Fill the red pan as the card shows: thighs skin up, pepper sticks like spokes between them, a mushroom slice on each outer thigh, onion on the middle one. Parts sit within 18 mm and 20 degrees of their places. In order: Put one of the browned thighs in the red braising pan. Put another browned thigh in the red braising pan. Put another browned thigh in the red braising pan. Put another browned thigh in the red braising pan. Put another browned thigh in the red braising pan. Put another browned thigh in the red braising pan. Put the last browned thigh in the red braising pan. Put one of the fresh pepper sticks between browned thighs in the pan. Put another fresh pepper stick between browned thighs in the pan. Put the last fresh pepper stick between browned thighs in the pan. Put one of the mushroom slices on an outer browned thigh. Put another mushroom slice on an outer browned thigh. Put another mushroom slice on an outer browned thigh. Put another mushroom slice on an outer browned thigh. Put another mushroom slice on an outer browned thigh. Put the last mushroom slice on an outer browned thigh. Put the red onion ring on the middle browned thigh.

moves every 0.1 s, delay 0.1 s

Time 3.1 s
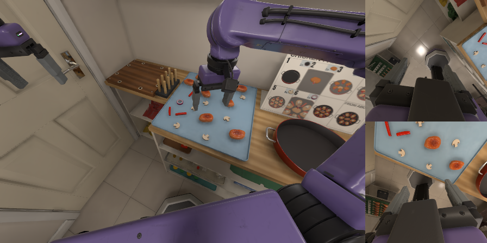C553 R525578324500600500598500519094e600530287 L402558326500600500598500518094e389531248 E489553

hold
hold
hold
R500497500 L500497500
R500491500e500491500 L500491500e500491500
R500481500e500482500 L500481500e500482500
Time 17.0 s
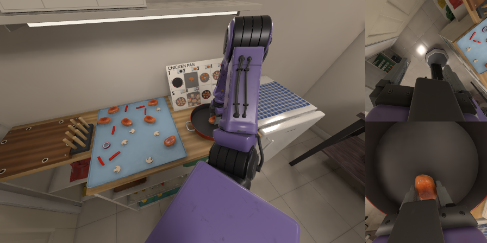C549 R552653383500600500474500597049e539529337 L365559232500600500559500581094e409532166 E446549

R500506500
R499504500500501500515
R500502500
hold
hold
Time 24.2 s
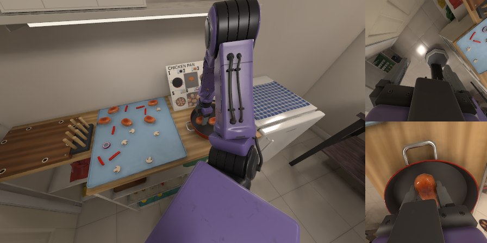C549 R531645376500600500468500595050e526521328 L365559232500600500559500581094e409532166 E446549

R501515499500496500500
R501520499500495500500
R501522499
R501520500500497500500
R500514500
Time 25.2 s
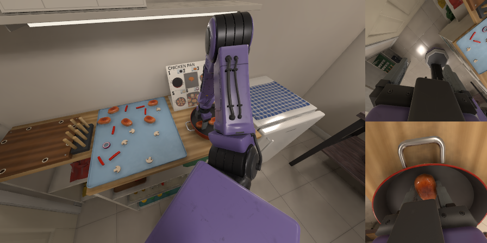C549 R532655376500600500462500593065e527527335 L365559232500600500559500581094e409532166 E446549

hold
R500499500
R500493500
R500484501
R498470505500503499500
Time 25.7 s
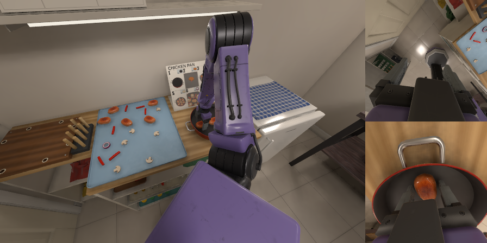C549 R532653376500600500462500593065e527526333 L365559232500600500559500581094e409532166 E446549

R496459513501506498503
R490459528502512496500
R485468542502517493500e461505496
R481481552501521491500e454521510
R479492556501522491500e455531518
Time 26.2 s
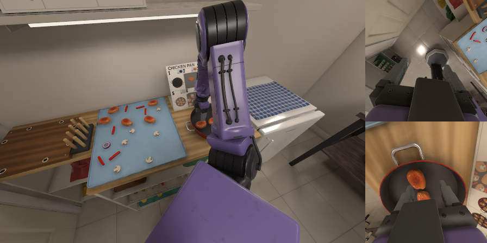C549 R528639388507600502479500598068e517524330 L365559232500600500559500581094e409532167 E446549

R480498552501521492500
R483499545501518493500
R488499533501513495500
R492499522501509496500
R496500512
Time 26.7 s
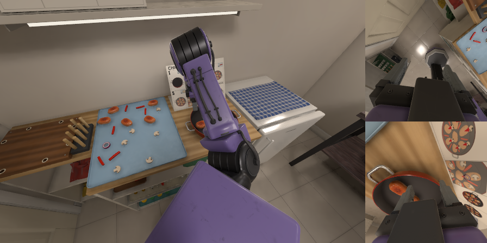C549 R522638404516599499502500600068e506536336 L365559232500600500559500581094e409532166 E446549

hold
hold
hold
hold
B501500503
B504500512
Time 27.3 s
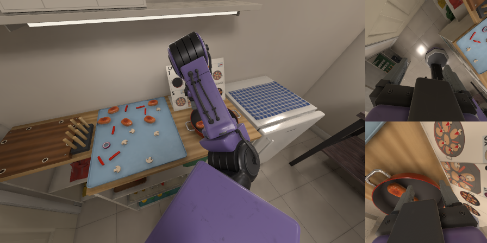C549 R521639406517598499504500600068e505537337 L365559232500600500559500581094e408532166 E446549

B507500526
R497499500 L498501499 B511500541
B515501554
L498501497 B518501564
R497499500 B520501571
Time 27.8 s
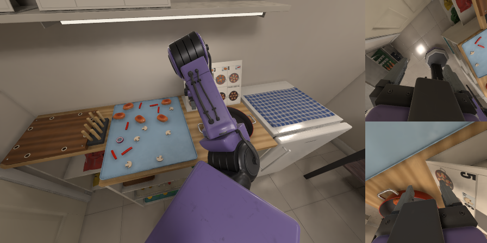C549 R521638406517599499504500600067e505537337 L365559232500600500559500581094e409532166 E446549

B521502576
R499500500 B522502580
B522502579
B521502575
B519502569
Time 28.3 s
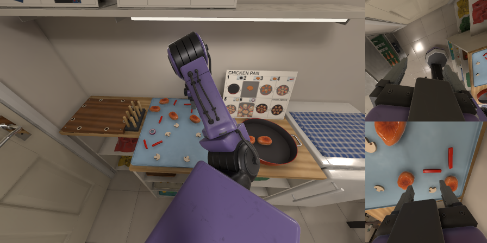C549 R520638406517598499504500600068e509537336 L365559232500600500559500581094e408532168 E446549

R501500499 B517501560
B514501549
R503500500 B511501538
L501499501 B507501524
R503500500 L501499501 B503501510
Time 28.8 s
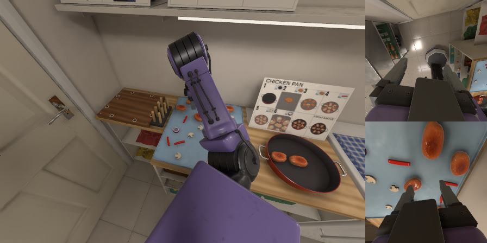C549 R521638406518598499504500600068e507537337 L365559232500600500559500581094e409532167 E446549

R503500500 L502499502
hold
hold
hold
hold
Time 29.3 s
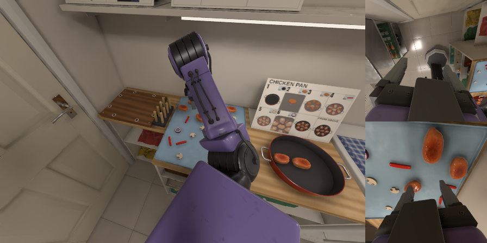C549 R521638406517598499504500600068e505537337 L365559232500600500559500581094e409532166 E446549

hold
hold
R501500500
hold
hold
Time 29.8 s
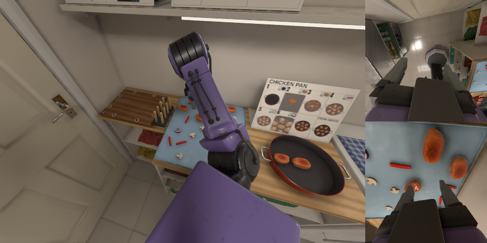C549 R521638406517598499504500600068e505537337 L365559232500600500559500581094e409532166 E446549

hold
R499501505 B500500500
R497503511
R494506523
R490508535500499500500
R487511546
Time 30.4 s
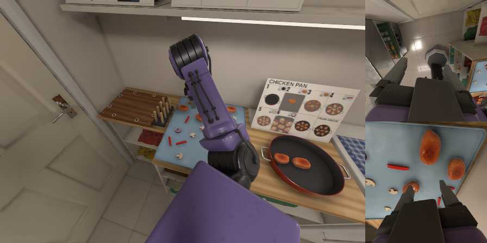C549 R520639411517598499504500600068e506542341 L365559232500600500559500581094e409532167 E446549

R486512552
R487512550500499500500
R489510543
R492507532
R495504521
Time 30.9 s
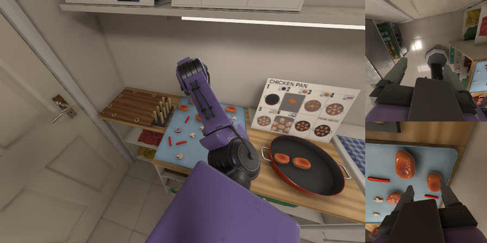C549 R515644429518598498503501600068e511563352 L365559232500600500559500581094e409532166 E446549

R497502512
hold
hold
hold
hold
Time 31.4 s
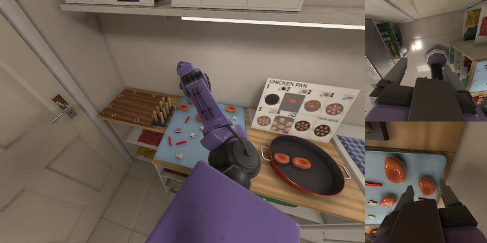C549 R514645433517598499503500600068e513568354 L365559232500600500559500581094e409532166 E446549

R506500498
R512500495500500500497
R516500494
R516500493
R512499495
hold
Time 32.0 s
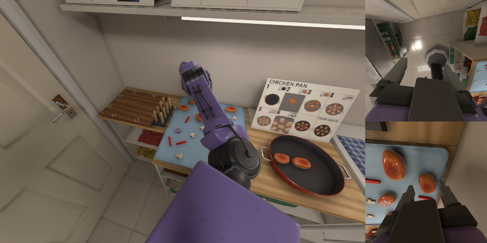C549 R518645432517598499503500600065e513563353 L365559232500600500559500581094e409532166 E446549

hold
hold
R500500500
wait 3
R500504500
R500508500
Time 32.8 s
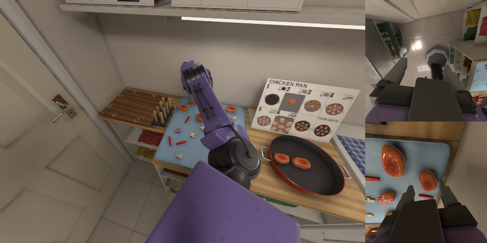C549 R519645431517598499503500600065e513563353 L365559232500600500559500581094e409532166 E446549

R500514500
R500519501
R500521500
R500519500
R500514500
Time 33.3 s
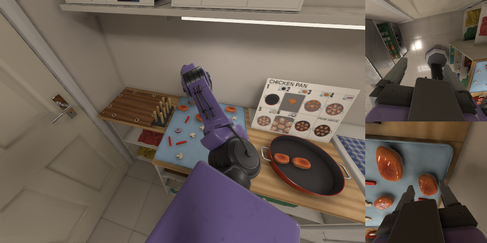C549 R519651431518598499503501600065e514567354 L365559232500600500559500581094e409532166 E446549

R500509500
R500506500
hold
hold
hold
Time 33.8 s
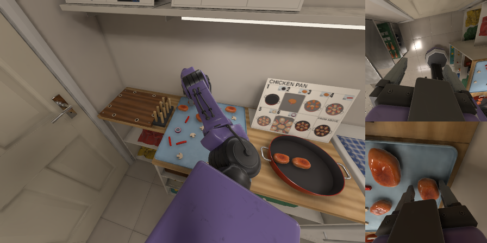C549 R519655431517598499503500600065e514569354 L365559232500600500559500581094e409532166 E446549

R500501500500500500481
hold
hold
hold
R500499500
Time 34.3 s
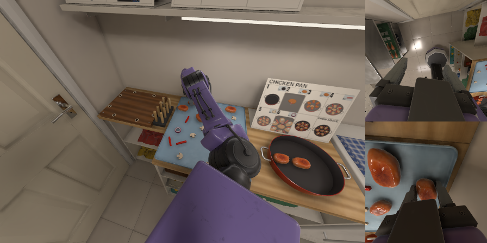C549 R519655431517598499503500600050e514569354 L365559232500600500559500581094e409532166 E446549

R501495500500500500494
R501487500
R502473498501501500500
R504461494501502500500e495467491
R512457482500506500500
R522460469500510500500
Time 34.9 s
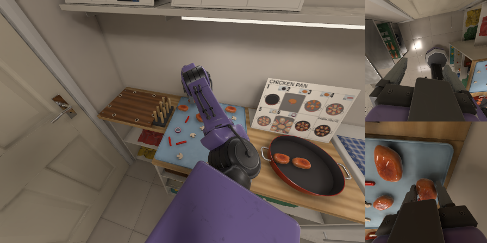C549 R520646430517599500504499600049e513560351 L365559232500600500559500581094e409532166 E446549

R532472456499514500500
R538484448499516499500
R541494444499517499500e499459476
R542498443499518499500e500465478
R542499443499518500500e502470479
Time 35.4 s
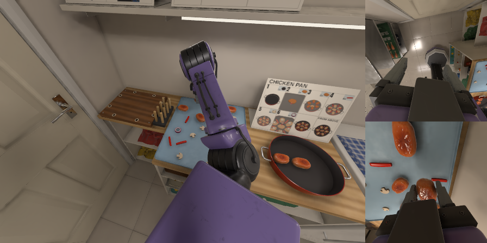C549 R533638413517599497523499597049e512540342 L365559232500600500559500581094e409532167 E446549

R542499443499518500500
R541500443499518500500
R541500444499518500500
R541500444499518500500
R539500446499517500500
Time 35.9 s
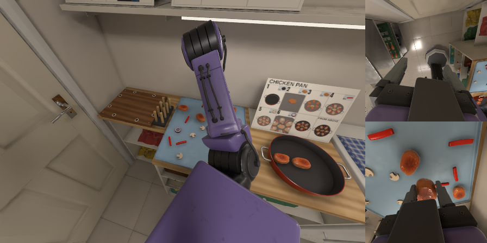C549 R550637390515599492547500588049e515529334 L365559232500600500559500581094e409532166 E446549

R535500452499515499500e507487489
R529500460499513499500e505491492
R521500470500510499500e503494495
R514500480500507500500e503496497
R508500489e502498498
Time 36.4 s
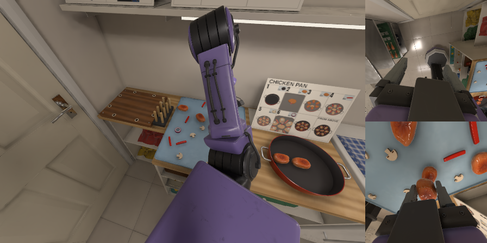C549 R562637374514599489562500578049e518525331 L365559232500600500559500581094e409532166 E446549

hold
hold
hold
hold
B499500497
B496500488
